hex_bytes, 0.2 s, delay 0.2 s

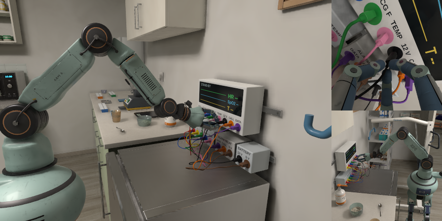R 217 279 881, 87 35 34, 48 -48 -74, 8, tips 0 -12 147, 11 6 147, -10 6 147. Base. Camera 483, 0 24 97, 100 0 0

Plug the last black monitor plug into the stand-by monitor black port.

83B81F80A800800800FA480079D83E87F846857769850854800800800
